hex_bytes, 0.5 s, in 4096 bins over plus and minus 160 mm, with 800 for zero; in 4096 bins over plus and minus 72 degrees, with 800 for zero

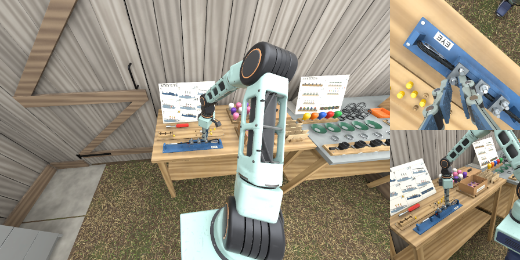R 66 643 552, 0 100 1, -50 1 -87, 15. Base. Camera 725, 0 73 69, 100 0 0

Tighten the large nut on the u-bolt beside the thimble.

8277AC805802803E41EFC800800800
